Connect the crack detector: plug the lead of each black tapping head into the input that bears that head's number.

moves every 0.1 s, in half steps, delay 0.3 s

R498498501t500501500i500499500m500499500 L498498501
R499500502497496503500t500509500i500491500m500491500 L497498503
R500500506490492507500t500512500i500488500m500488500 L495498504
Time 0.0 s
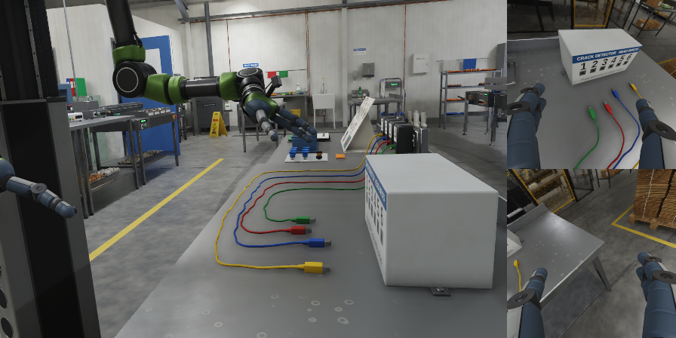C512 R418542373563554444426520436126t500425646i512574647m488574647e340490470 L521528480560556443437490423126t500575645i512426647m488426647e415490546

R502502514478482517500t500511499i500489499m500489499 L490498509502498501500
R506504521464470527500t500510499i500490499m500490499 L486498515506496505500
R508508527450456537500t500511500i500489500m500489500 L479498521506496507500
R510510533438444543500t500512500i500488500m500488500 L474498524509496508500
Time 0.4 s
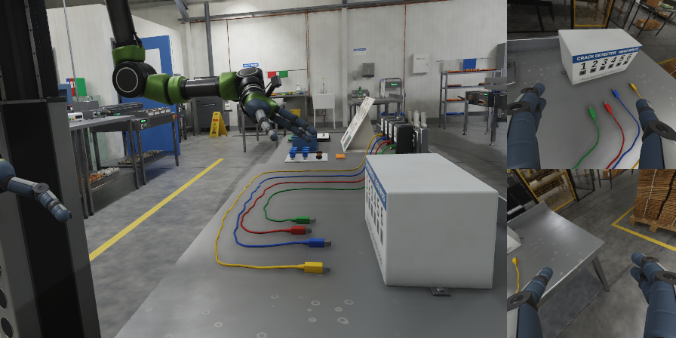C512 R418542374563554444428513432108t500437646i512562647m488562647e340489470 L520528480560557443437490423126t500575645i512426647m488426647e414490547

R511510536432436545500t500512500i500488500m500488500 L471498529509494508500
R511512536430432545500t500512500i500488500m500488500 L470498532511494509500
R511510536431430543500t500512500i500488500m500488500 L468498532511492509500
R511510536433428542500t500512500i500488500m500488500 L468498532511494509500
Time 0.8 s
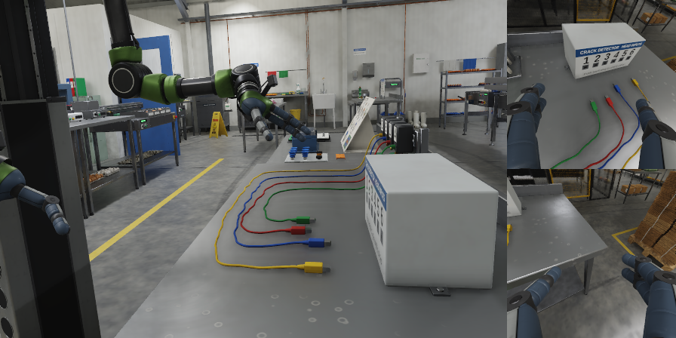C512 R420544379567551446454472416080t500451645i512548647m488548647e339489470 L516528484559562448440491421126t500575645i512426647m488426647e410490548

R511510536435428542500t500512500i500488500m500488500 L467498530511494509500
R513510536435426542500i500493500m500493500 L468498532511494509500
R512510534436424539500t500511498i500491499m500491499 L468498532511492509500
R512508534436422539500t500503500i500496500m500496500 L468498532509492510500
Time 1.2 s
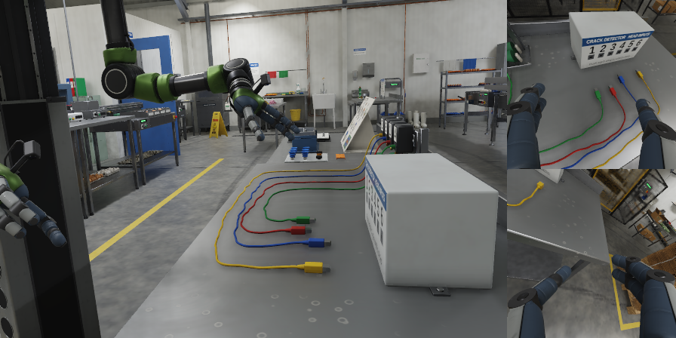C512 R423545386575549457502432427051t500465646i512534647m488534647e337489470 L511528490557568455443493418126t500575645i512426647m488426647e405491549

R512510534439422541500t500510498i500492499m500492499 L468498532510492512500
R513510536439422541500t500522492i500482495m500482495 L468496532512494511500
R513508536439422541500t500505499i500495499m500495499 L468498532511494509500
R513508536440424543500t500492503i500505502m500505502 L468498532511494509500
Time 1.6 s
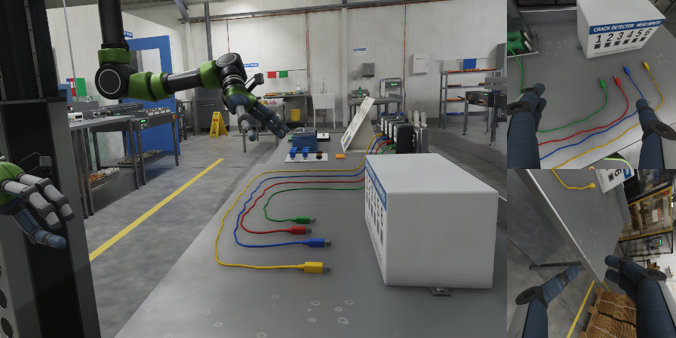C512 R425548392579555473547417469035t500474645i512526646m488526646e336489468 L506528496555574462448495415126t500575645i512426647m488426647e400491550

R514508535438424543500t500486505 L468498532511494509500
R515508537438424545500 L468498532511494509500
R515508537439426547500 L470498532511494509500
R516506539437428548500i500501500m500501500 L467498530509492510500
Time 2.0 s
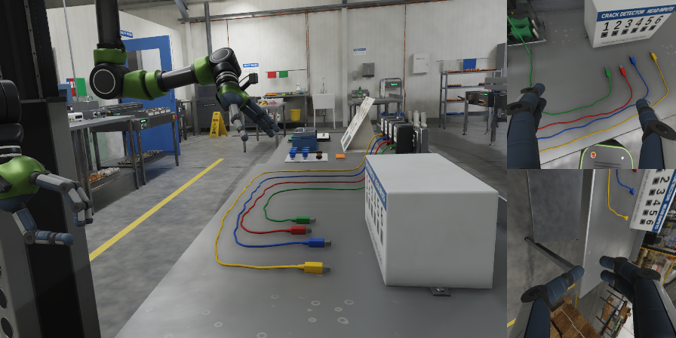C512 R428550399572568487568432525030t500476645i512524646m488524646e334490466 L500528502551580469451498413126t500575645i512426647m488426647e396490551

R515506537439434547500 L470498527509494510500
R512506534443440542500 L476498524509494508500
R510506528454454534500 L483498520
R508504519467468524500 L487500514505498503500
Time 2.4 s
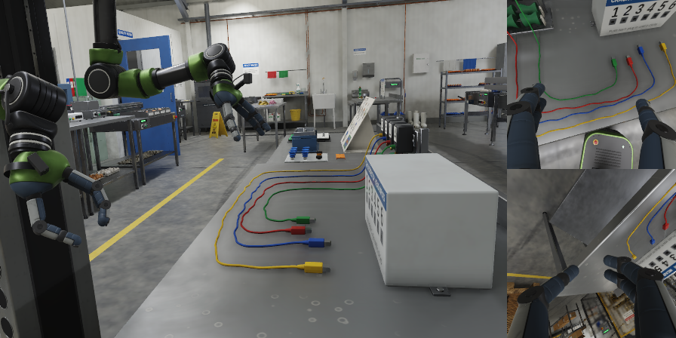C512 R431551405555582488561470574036t500473646i512526647m488526647e333490462 L495528507548584476455500411126t500575645i512426647m488426647e392490551

R503502512481482514500 L492498509
L495498504
hold
hold
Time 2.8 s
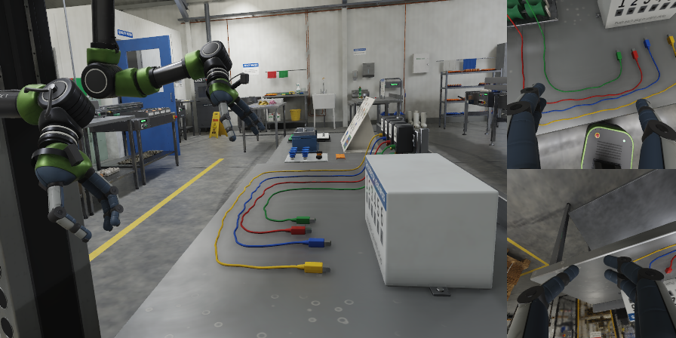C512 R432553409544587480544498590036t500473646i512526647m488526647e333490460 L493528510546586480456502410126t500575645i512426647m488426647e390489551

R498500501500500500500
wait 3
R497498503 L496498501
hold
hold
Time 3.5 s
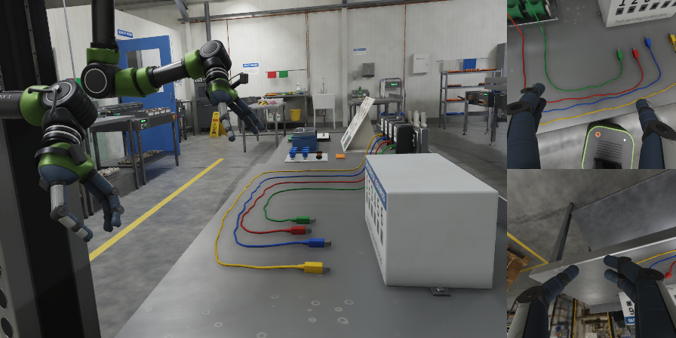C512 R432553409544588479543500590036t500473646i512526647m488526647e333490460 L493528510546586480456502410126t500575645i512426647m488426647e390489551

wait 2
B503502505
B511508517
B521516533
B531523548
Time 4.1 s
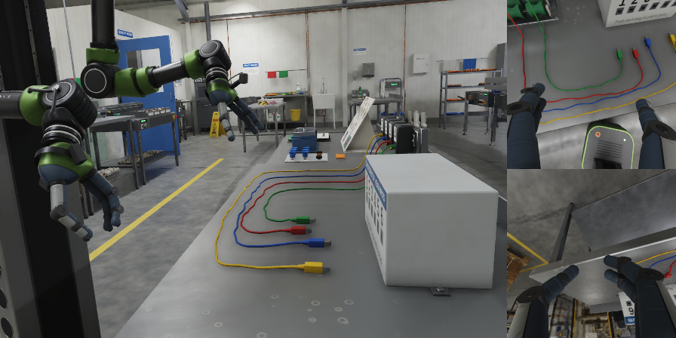C512 R432553409544588479543500590036t500473646i512526647m488526647e334490460 L492528510546586480456502410126t500575645i512426647m488426647e390489552

L514506504499500502500 B539529560
B544534568
B545536571
B543534570
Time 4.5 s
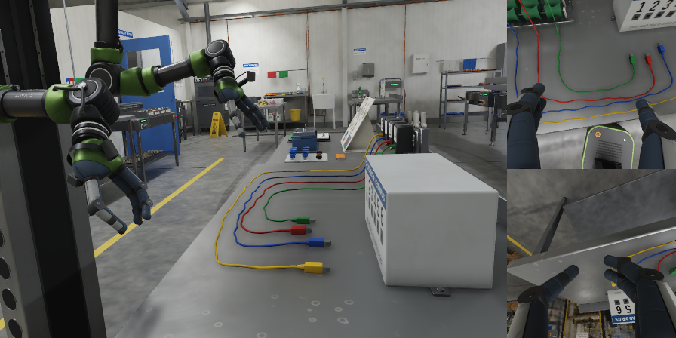C512 R454552418546587484533499594036t500473646i512526647m488526647e356490458 L503527525548586485466503406126t500575645i512426647m488426647e400489557

R492496502 B539531564
B533526554
B525519540
B515510524
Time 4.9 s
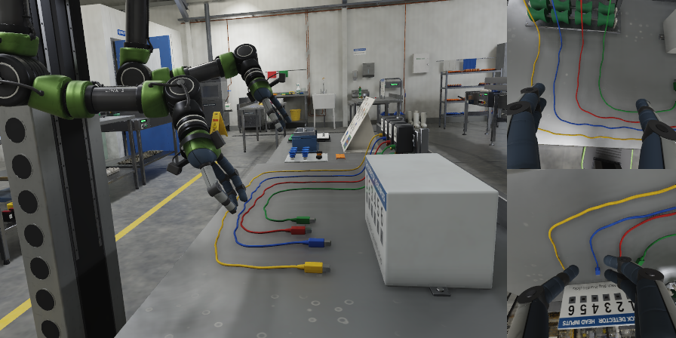C512 R497553443548588494513500599036t500473646i512526647m488526647e389490462 L523528558549587494486502401126t500575645i512426647m488426647e413489567

hold
hold
L494496493
hold
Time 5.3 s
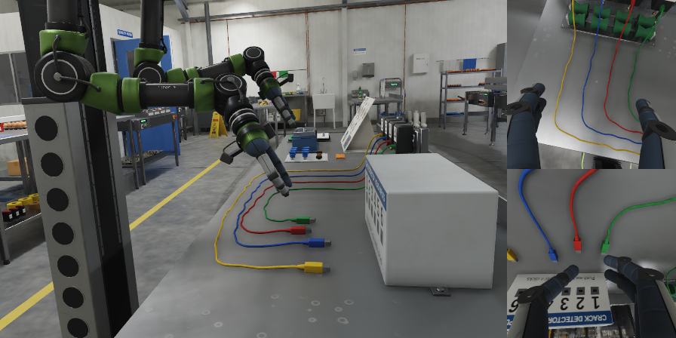C512 R514553460548588498503500600036t500473646i512526647m488526647e402490465 L529528576550587499496501400126t500575645i512426647m488426647e417489572

hold
hold
R506500486t500502499i500498499m500498499
R510500462500498500500t500509497i500493498m500493498
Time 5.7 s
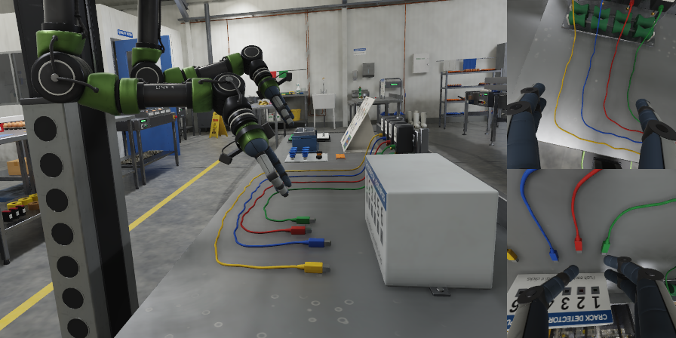C512 R512552458549587499503499600036t500473646i512526647m488526647e402490465 L527527574550586500496502400126t500575645i512426647m488426647e418489572

R520502425500494500500t500504499i500497499m500497499
R530510397499492502500t500510497i500492498m500492498 L493496498
R535530386499492502500t500500501i500499501m500499501
R534548394499492502500t500496502i500502501m500502501
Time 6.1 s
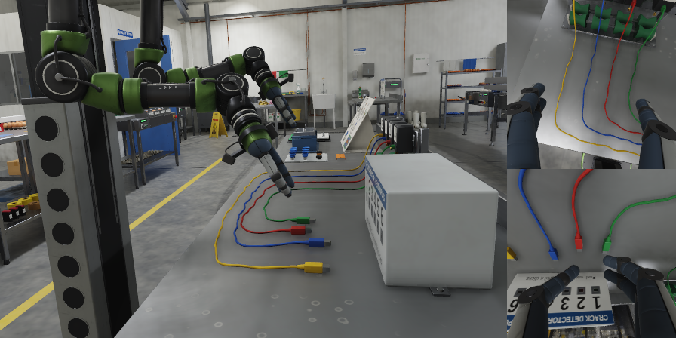C512 R515553455548588499503500600027t500478644i512522646m488522646e403490466 L529528575550587499496502400126t500575645i512426647m488426647e418489572

R524546424
R512530457
hold
R497502497
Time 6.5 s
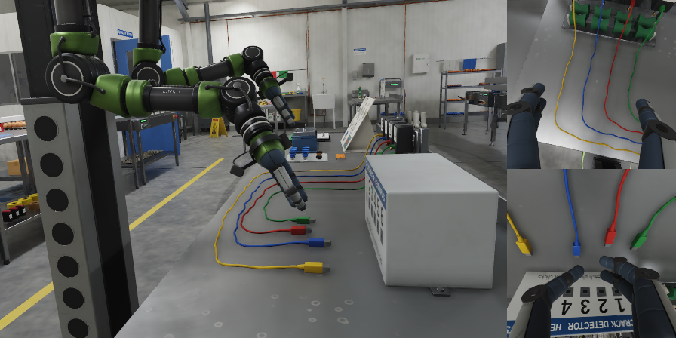C512 R520558436547588502497500600026t500478645i512521646m488521646e412491467 L528528575550587500496502400126t500575645i512426647m488426647e418489572

hold
R498500501
hold
hold
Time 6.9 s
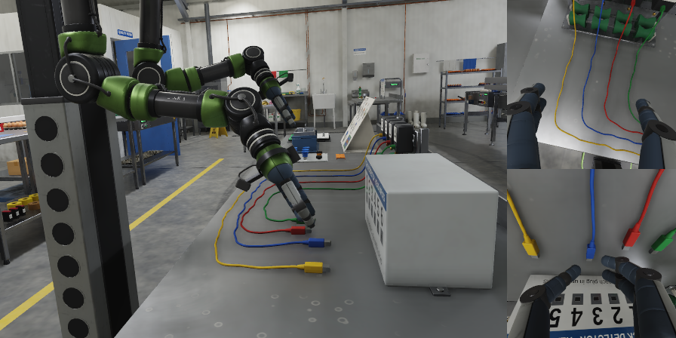C512 R522561433547588502497500600029t500476646i512522646m488522646e413491467 L528528575550587500496502400126t500575645i512426647m488426647e418489572

R500502500499500504500
R502504499501500510500
R506510500500500521500
R510516499500500529500
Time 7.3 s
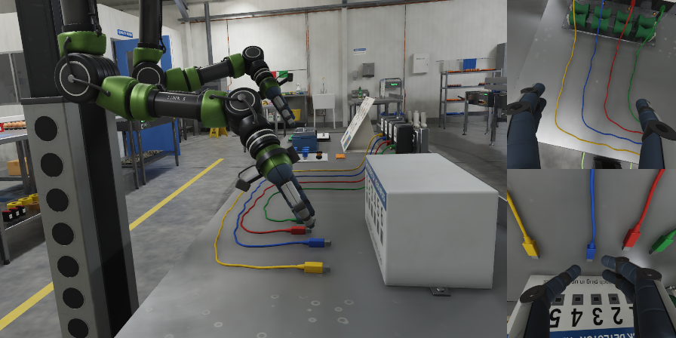C512 R522561433547588501497500600029t500476646i512522646m488522646e413491467 L528528575550587500496502400126t500575645i512426647m488426647e418489572

R515524500500500537500
R516526499500500542500
R515526500500500542500
R511524501500500537500
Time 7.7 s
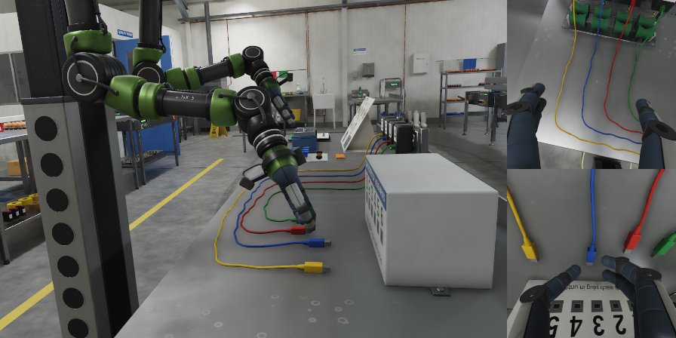C512 R523564432535594501497500600029t500476646i512522646m488522646e422490465 L528528575550587500496502400126t500575645i512426647m488426647e418489572

R506526500502500527500
R502526501501500516500
R500524500
R498518501t500504500i500497500m500497500
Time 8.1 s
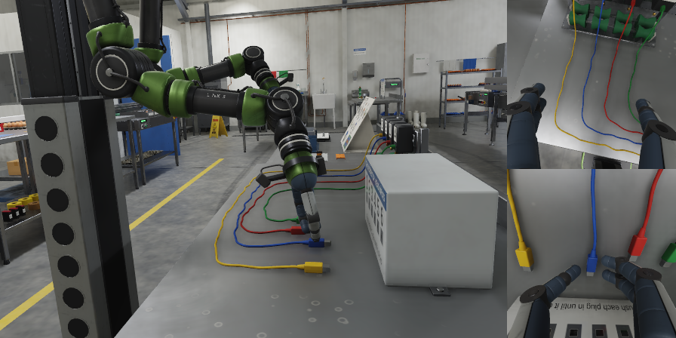C512 R525569432512599502497498600029t500476646i512522646m488522646e437488463 L528528575550587500496502400126t500575645i512426647m488426647e418489572

R500512500t500505500i500496500m500496500
Rt500505500
Rt500505500i500496500m500496500
Rt500505500i500496500m500496500
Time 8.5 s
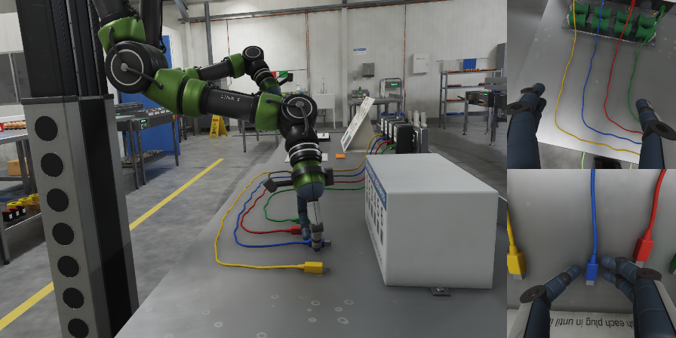C512 R525573432507600502497498600026t500477645i512521646m488521646e441487462 L528528575550587500496502400126t500575645i512426647m488426647e418489572

Rt500505500i500496500m500496500
Rt500505500i500496500m500496500
R494506502t500505500i500501500m500496500
Rt500499500i500501500m500496500
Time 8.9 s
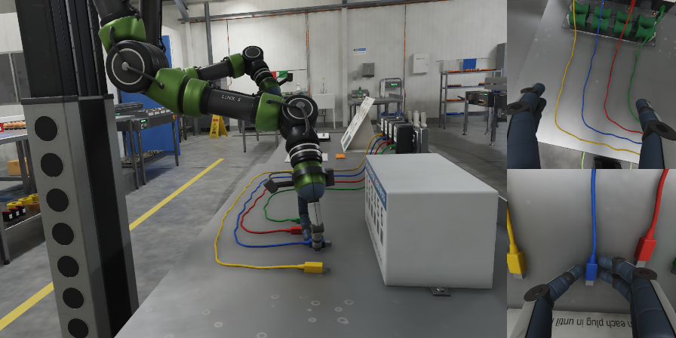C512 R526573432507600501497499600017t500482645i512517646m488517646e442487462 L528528575550587500496502400126t500575645i512426647m488426647e418489572

R494506502m500496500
Rt500508497i500493498m500495498
Rt500517493i500487496m500490496
R496502501t500524489i500482493m500485493
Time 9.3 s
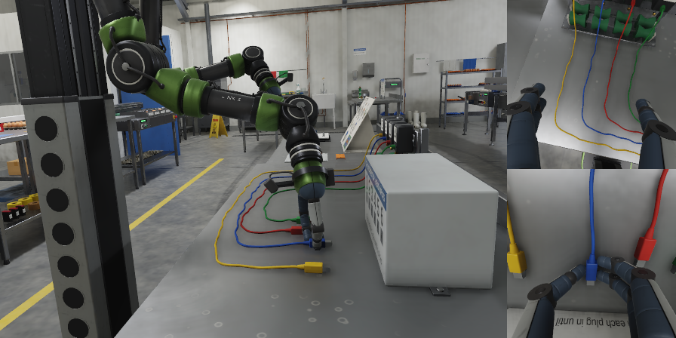C512 R526573432507600501497499600014t500484645i512517646m488513647e441487462 L528528575550587500496502400126t500575645i512426647m488426647e418489572

R496492499
R498474494t500521490m500484493
R504446478t500518491i500485494m500486493
R514424456502502501500t500514494i500488496m500489495
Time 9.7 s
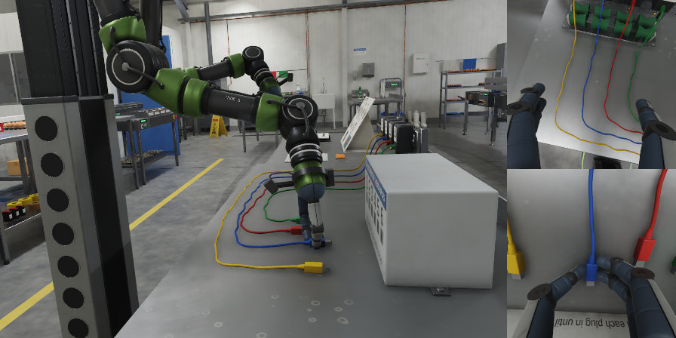C512 R526573432507600502497498600010t500486644i512515646m488512646e441487462 L528528575550587500496502400126t500575645i512426647m488426647e418489572

R525426428
R537442404505504503500
R541468390505504503500i500487495
R542486388505504503500
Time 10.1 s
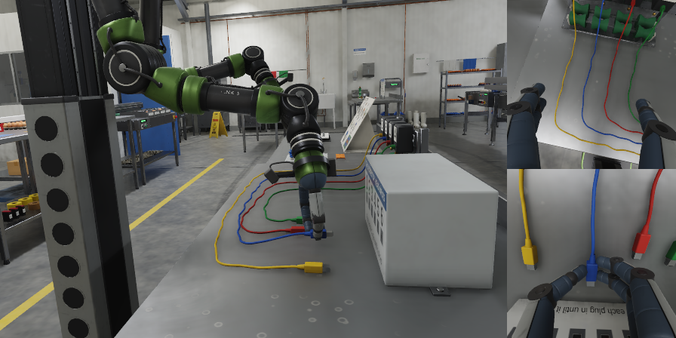C512 R527564428506600503498497600010t500486644i512515646m488512646e442487460 L528528575550587500496502400126t500575645i512426647m488426647e418489572

R539496405502504501500
R536498429t500516493i500485494m500487494
R528496459500502500500t500518492i500484493m500485493
R517496480t500517493i500485494m500486494
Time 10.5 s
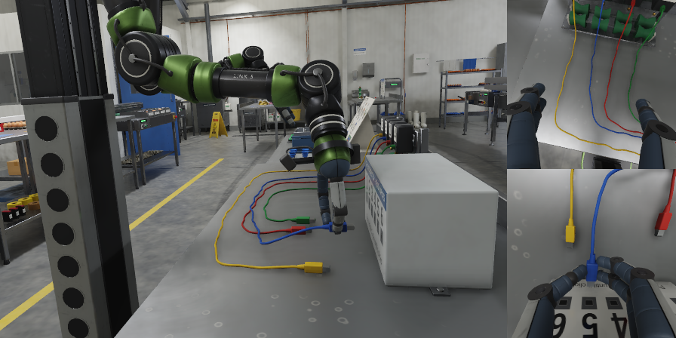C512 R534559409505600506500494600010t500486644i512516646m488513646e454481452 L528528575550587500496502400126t500575645i512426647m488426647e418489572

R507496496t500513494i500487495m500489495
hold
hold
hold
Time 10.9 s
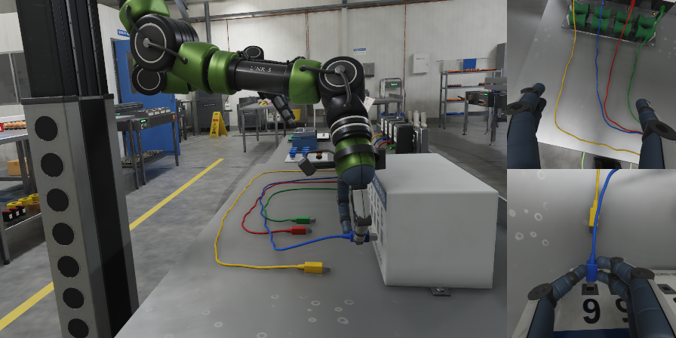C512 R539558402505600506501494600010t500486644i512515646m488512646e460477448 L528528575550587500496502400126t500575645i512426647m488426647e417489572

hold
hold
hold
R496498501
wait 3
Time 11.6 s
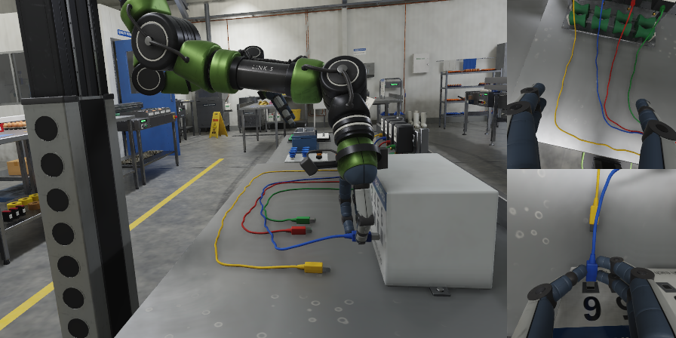C512 R539558402505600506501494600010t500486644i512515646m488512646e460477448 L528528575550587500496502400126t500575645i512426647m488426647e418489572

hold
R498498501498500501500
hold
R504498501
R508498500
R512498499
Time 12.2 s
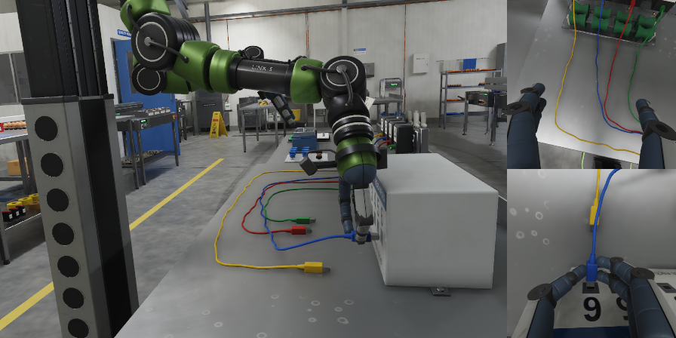C512 R539558402504600505502495600010t500486644i512515646m488512646e460477448 L528528575550587500496502400126t500575645i512426647m488426647e418489572

R512498499
R512498499
R514496498t500514495i500486495m500487495
R516496497t500516494i500484494m500485494
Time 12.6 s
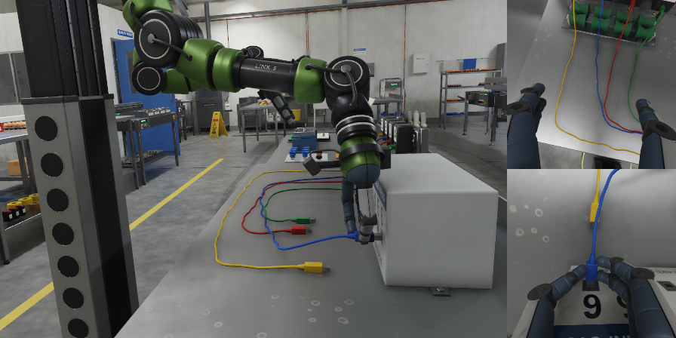C512 R541558402504600505502495600010t500486644i512515646m488512646e462476447 L528528575550587500496502400126t500575645i512426647m488426647e418489572

R520496498t500518492i500482493m500484493 L500500500
R518498499t500520491i500482492m500483492
R522496498t500519491i500481492
R524496497
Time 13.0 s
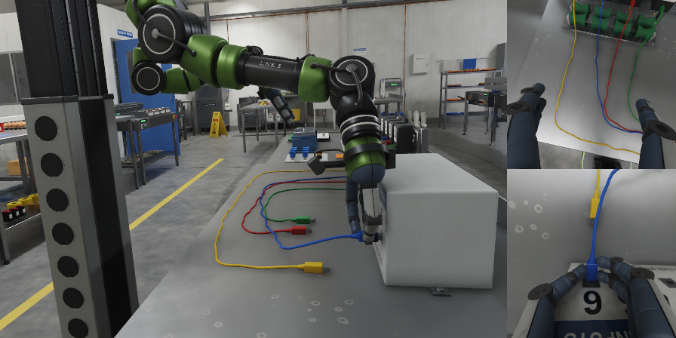C512 R542558401504600505502494600010t500486644i512515646m488512646e465474446 L528527575550586500496502400126t500575645i512426647m488426647e418489572

R528494496499498496500
R526498497t500521489i500483493m500484493
R528496496
R502500499500500500500
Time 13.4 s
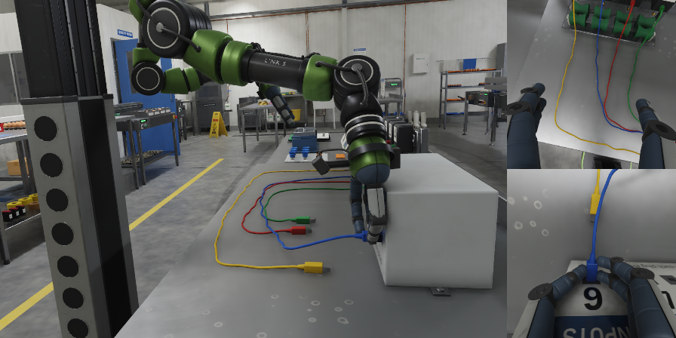C512 R543558401503600505502495600010t500487644i512516646m488512646e467472446 L528527575550586500496502400126t500575645i512426647m488426647e418489572

R500498500499500498500
hold
hold
hold
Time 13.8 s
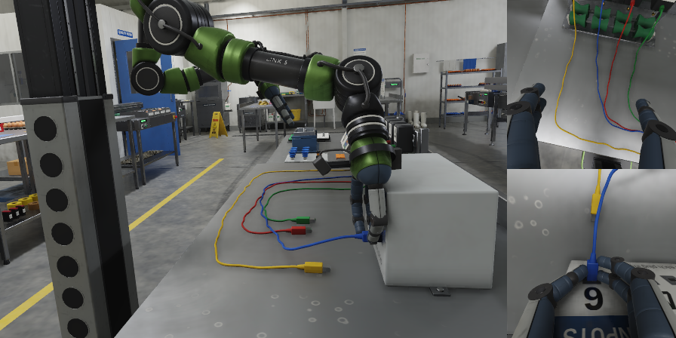C512 R543559401503600505501495600010t500487644i512516646m488513646e467472446 L528527575550586500496502400126t500575645i512426647m488426647e418489572

hold
R501496502499500496500
R499496502
hold
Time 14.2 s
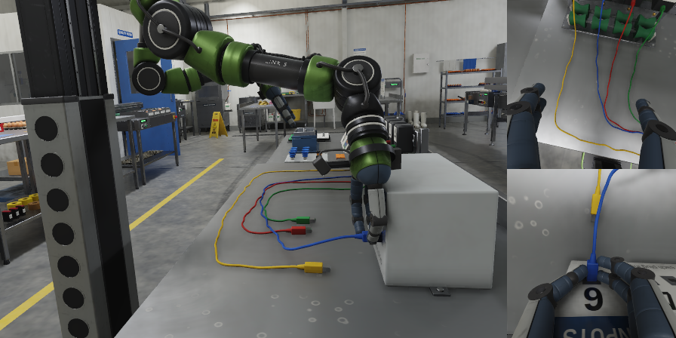C512 R543559401503600505501495600010t500487644i512516646m488513646e466473446 L528528575550587500496502400126t500575645i512426647m488426647e418489572

R499496502
hold
hold
Rt500515493i500486495m500487495
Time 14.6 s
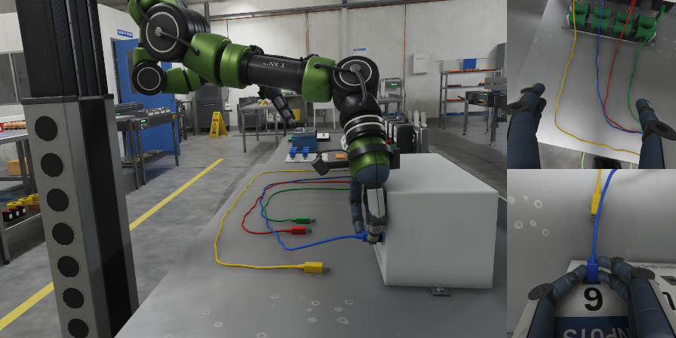C512 R543558401504600505501495600010t500487644i512516646m488513646e465474446 L528528575550587500496502400126t500575645i512426647m488426647e418489572

R501496502t500505498i500495499m500496499
Rt500499500i500501500m500501500
R499492502
R491480513499500498500t500499500i500502500m500502500
R479468527498500494500t500498500i500503500m500503500
R465470558499500490500t500495500i500505500m500507500
R453480589499500484500t500494500m500507500
